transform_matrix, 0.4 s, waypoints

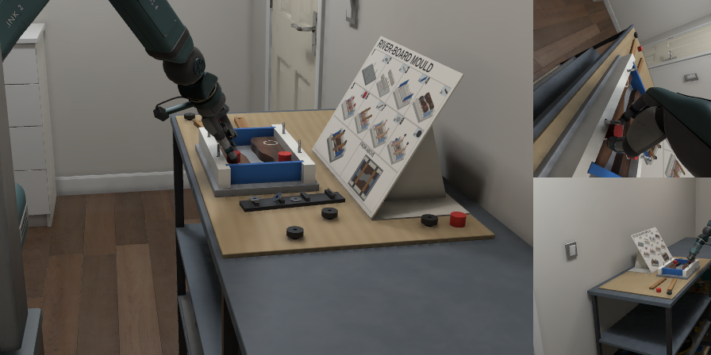R 493 -468 943, -15 -44 -89, 97 -22 -6, 13, tips 15 26 124, 15 64 126, 7 45 62. Base. Camera -944 -246 1405, 92 -19 -34, -19 -98 2
matrix: 0.169 0.974 -0.153 0.493 0.872 -0.220 -0.437 -0.468 -0.460 -0.060 -0.886 0.943; gripper: 0.013; thumb: 0.015 0.026 0.124; index: 0.015 0.064 0.126; middle: 0.007 0.045 0.062
base: 0.000 0.000 0.000

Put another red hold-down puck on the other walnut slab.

matrix: 0.169 0.974 -0.153 0.493 0.874 -0.219 -0.433 -0.467 -0.455 -0.060 -0.888 0.937; gripper: 0.000; thumb: 0.016 0.035 0.123; index: 0.016 0.055 0.124
